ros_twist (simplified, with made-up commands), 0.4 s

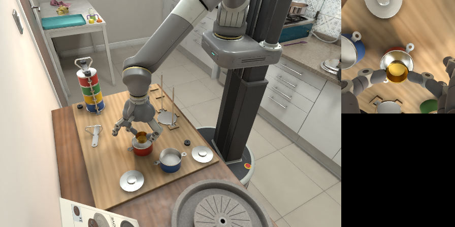R 533 319 92, 3 -1 -100, 81 -58 3, 40, tips 0 -35 158, 30 101 173, 0 28 161, -30 101 174. Base. Camera 569 918 701, -19 -74 -64, -97 24 1

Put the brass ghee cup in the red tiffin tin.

twist: {linear: {x: 0.000, y: -0.001, z: -0.047}, angular: {x: 0.00, y: 0.00, z: 0.00}}
gripper: {position: 0.025}
thumb: {thumb_x: 0.000, thumb_y: 0.000, thumb_z: 0.000}
index: {index_x: 0.000, index_y: 0.000, index_z: 0.000}
middle: {middle_x: 0.000, middle_y: 0.000, middle_z: 0.000}
ring: {ring_x: 0.000, ring_y: 0.000, ring_z: 0.000}
cmd_vel: {linear: {x: 0.000, y: 0.000}, angular: {z: 0.000}}
